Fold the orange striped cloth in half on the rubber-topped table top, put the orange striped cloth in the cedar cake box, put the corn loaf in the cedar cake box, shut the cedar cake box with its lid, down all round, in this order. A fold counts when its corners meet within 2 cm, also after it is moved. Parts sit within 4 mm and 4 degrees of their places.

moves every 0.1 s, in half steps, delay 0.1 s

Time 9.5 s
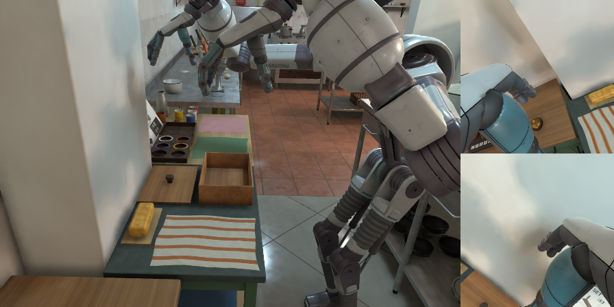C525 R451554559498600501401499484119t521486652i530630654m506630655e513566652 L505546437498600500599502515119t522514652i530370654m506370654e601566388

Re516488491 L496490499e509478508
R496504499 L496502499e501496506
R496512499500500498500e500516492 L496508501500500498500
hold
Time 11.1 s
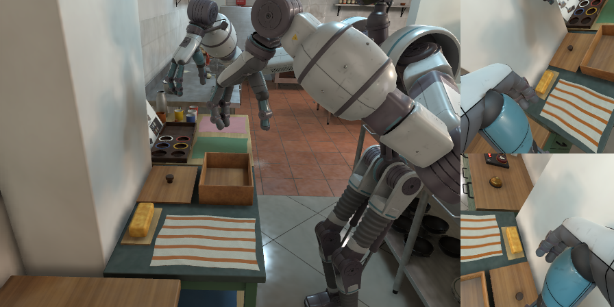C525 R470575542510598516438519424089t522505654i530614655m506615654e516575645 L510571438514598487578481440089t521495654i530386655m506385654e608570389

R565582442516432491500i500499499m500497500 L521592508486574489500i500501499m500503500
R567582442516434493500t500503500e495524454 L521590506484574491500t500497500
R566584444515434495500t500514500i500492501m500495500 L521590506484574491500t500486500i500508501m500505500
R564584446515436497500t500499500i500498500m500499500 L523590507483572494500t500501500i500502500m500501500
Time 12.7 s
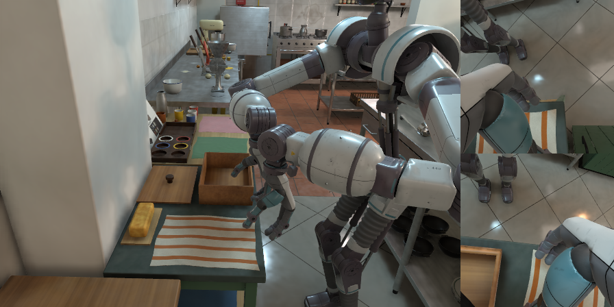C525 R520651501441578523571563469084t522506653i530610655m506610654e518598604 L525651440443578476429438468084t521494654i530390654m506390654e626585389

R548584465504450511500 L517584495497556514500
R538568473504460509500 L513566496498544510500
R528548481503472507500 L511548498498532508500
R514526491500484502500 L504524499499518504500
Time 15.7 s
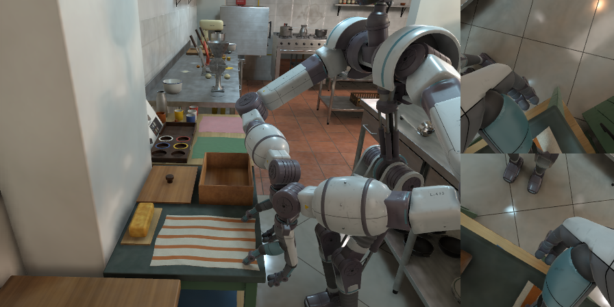C525 R529687493429571501571571499086t521504653i530610654m506610654e526611595 L527688441430572501428430501089t522496653i530387654m506387654e634592391

Rt499509500 L498508500
Rt499510500
hold
hold
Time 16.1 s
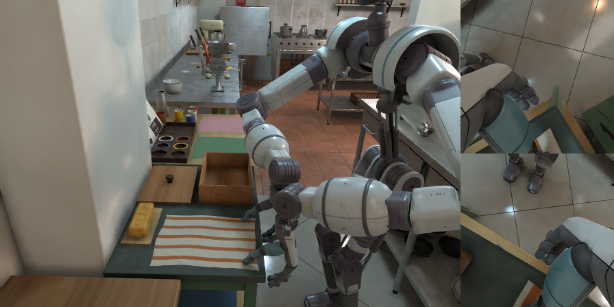C525 R529687493429571501571571499085t521504653i530610654m506610654e526611595 L527688441430571501429430501091t521498653i530387654m506387654e634592391

R500504500t500511500 L498504500
R508504500 L506506499
R515504499 L513506498t500496501
R520504500t500512501 L518504500
R522504500t500513501 L522504500t500492501
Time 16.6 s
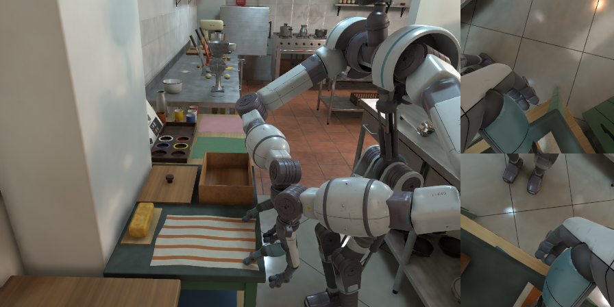C525 R530687493430571501571570499087t521503653i530610654m506610654e526612595 L529689440430571501429430501094t521501653i530387654m506387654e635591390

R522504500t500514501 L522504500t500491501
R522502500 L523504498t500490500
R522504500t501516500 L523506498t500489500
R523504498 L523506498t500488500
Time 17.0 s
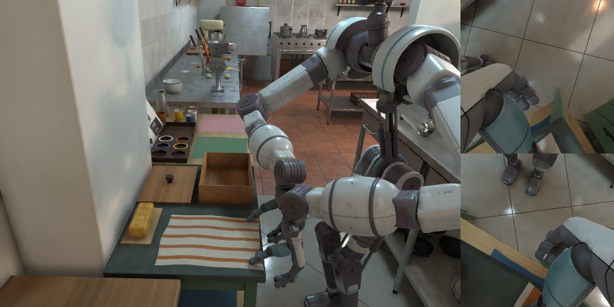C525 R534687493430571501571570499086t520503653i530610654m506610654e527612595 L533689440430571501429430501094t521501653i530387654m506387654e637589389

R523506498t501516500 L523506498t500487501
R522506500t501516500 L525506499t501486501
R522504500t501517500 L525506499t501486501
R522504500 L523506498t501485501
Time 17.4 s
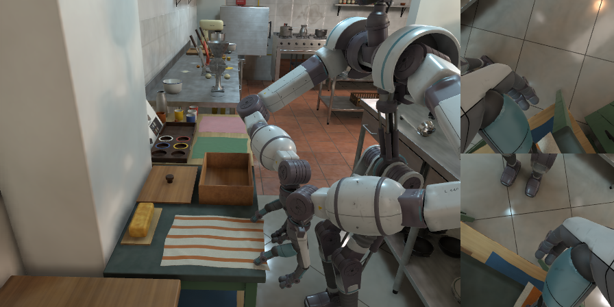C525 R538687493429571501571571499086t521503653i530610654m506610654e527613594 L537689440430571501429430501094t521501653i530387654m506387654e640587388

Rt502518500 L516506499t501484501
Lt501483501
Rt502519500 Lt501482501
Lt501481501
R504502499t502519500 L504504499t501480501
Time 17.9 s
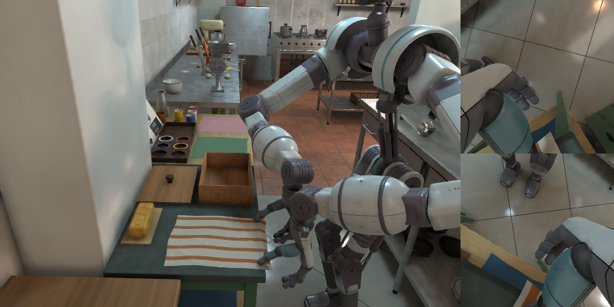C525 R539687493429571501571571499086t521504653i530610654m506610654e528614594 L539689440430571501429430501093t521501653i530387654m506387654e641585388

R504490499501500496500t502520500 L504494499501500496500t501480501
R504482499501500494500 L506486499t501480501
L504490499499500496500t501482501
R502496500t500503500i500497500m500498500 Lt500496500i500503500m500502500
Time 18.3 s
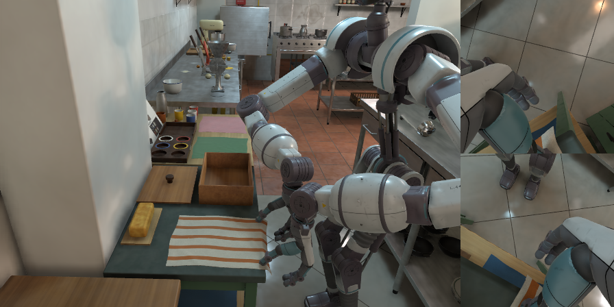C525 R540685493431572501572569499073t522516653i530610654m506610654e527613594 L539687440430572501428430501082t521490654i530387654m506387654e641584388

R496498501t499495500i500495500m500495500 L498500502t500505500i500505500m500505500
R490496500t499494500i500494500 L491500502t500506499i500506500
R484496499t499494500i500495500m500495500 L485496501t500506499i500506500m500505500
R482496500i500495500m500495500 L485496501i500505500m500505500
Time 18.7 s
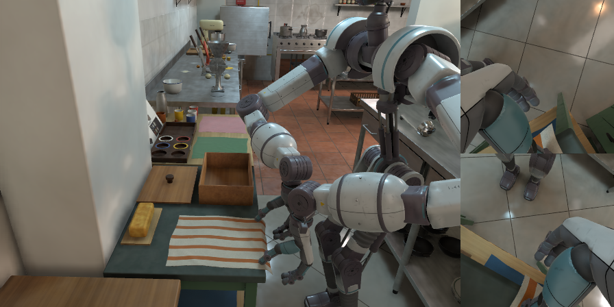C525 R539684493431572501572569499072t522513653i530605654m506605654e527613594 L538686441431572501428431501081t521493653i530393654m506392654e640585388

R482496500t500498500i500495500m500495500 L485496501i500505500m500505500
R484496501i500495500m500495500 L484496501i500505500m500505500
R484498501i500495500m500495500 L484496499i500505500m500505500
R482498500i500495500m500495500 L486496499i500505500m500505500
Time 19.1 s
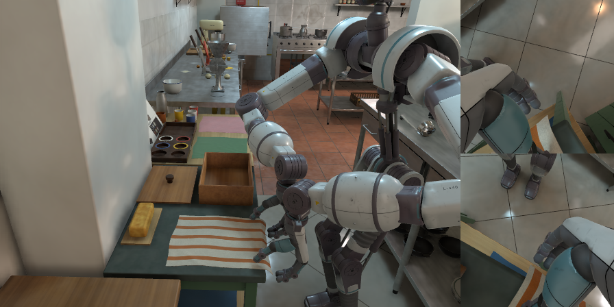C525 R535683493431573501573569499068t521511653i530599654m506599655e526611595 L534685441431573501427431501077t521496653i530399654m506397654e638586388

R484496501i500495500m500495500 L485496501i500505500m500505500
R487496502i500495500m500495500 L485496501i500505500m500505500
R496496501i500495500m500495500 L485496501i500505500m500505500
R502496500i500495500m500495500 L488496500i500505500m500505500
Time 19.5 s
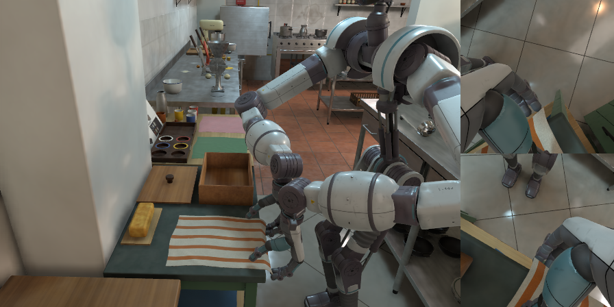C525 R531682493431573501573569499062t521510653i530592655m506593655e525610595 L531684441431573501427431501071t521496653i530405655m506404655e636588389

R506494499i500495500m500495500 L496494501i500505500m500505500
R506494499i500495500m500495500 L502494500i500505500m500505500
R506494499i500495500m500495500 L506494499i500505500m500505500
R506494499i500495500m500495500 L506496499i500505500m500505500
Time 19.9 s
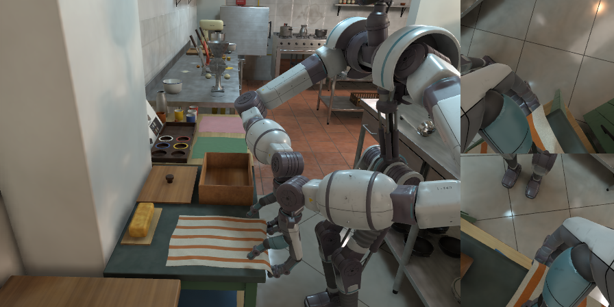C525 R532681493431573501573569499056t521510653i530586655m506587655e525610595 L530682441431573501427431501065t521496653i530411654m506410654e636588389

R506494499i500495500m500495500 L506494499i500505500m500505500
R504494499i500495500m500495500 L506494501i500505500m500505500
R504494501i500495500m500495500 L506494501i500505500m500505500
R504494501i500495500m500495500 L504494499i500505500m500505500
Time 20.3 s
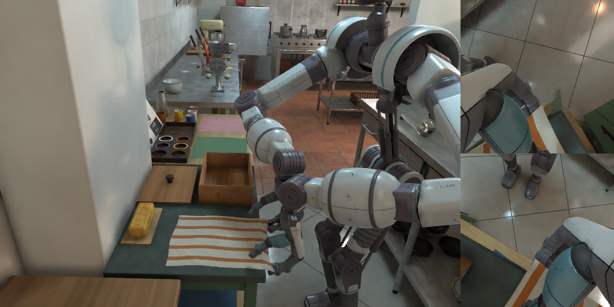C525 R534679493431573501573569499050t521510653i530580655m506581655e525609595 L532681441431573501427431501059t521496653i530417655m506416655e637586388

R506494501i500495500m500495500 L504494499i500505500m500505500
R506492499i500495500m500495500 L506494499i500505500m500505500
R504492499i500495500m500495500 L506494499i500505500m500505500
R504494499i500495500m500495500 L504492499i500505500m500505500
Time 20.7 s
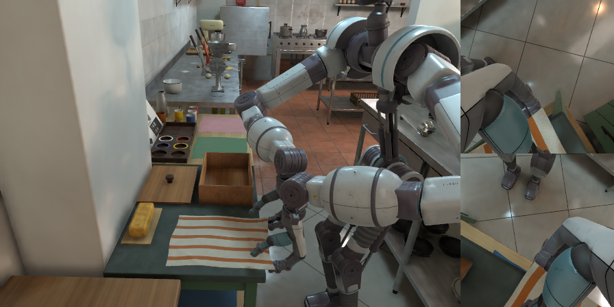C525 R535678493431573501573569499044t521510653i530574655m506575655e524609595 L533680441431573501427431501053t521496653i530423655m506422655e637585388

R502494500i500495500m500495500 L504494501i500505500m500505500
R500494500i500495500m500495500 L504494501i500505500m500505500
R498494500i500494500m500495500 L502494500i500505500m500505500
R500494500i500494500m500495500 L500494500i500505500m500505500
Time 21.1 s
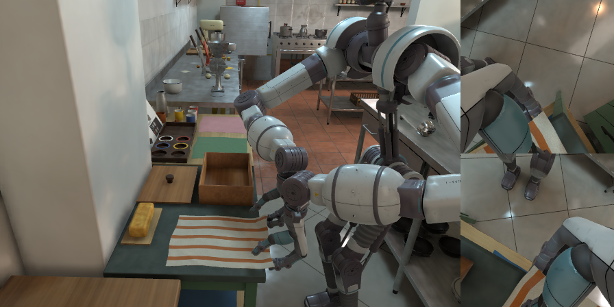C525 R535676493431573501573569499038t521510653i530568655m506569655e524609595 L534678441431573501427431501047t521496653i530429655m506428655e638584387

Ri500494500m500494500 L498494500i500506500m500505500
R500500500i500495499m500494500 L500494500i500506500m500505500
Rt500514499i500496498m500498499 Li500506499m500505499
Rt500510500m500499500 Li500505499m500505500
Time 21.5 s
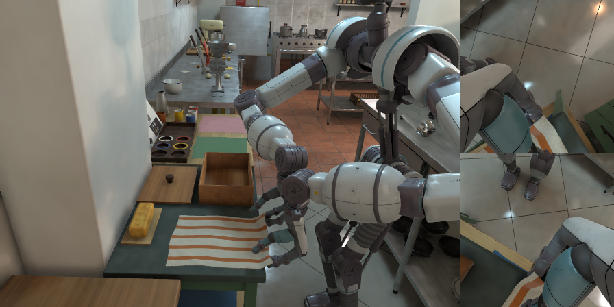C525 R535676493431573501573569499030t521510653i530560654m506562655e524608595 L533677441431573501427431501040t521496653i530436655m506434655e638583387

Rt500512500m500499500 Lt500490500m500501499
Rt500508500 Lt500494500i501500500m499500500
Rt500510500 Lt500492500i500501500m500502500
Rt500511500 Lt500493501
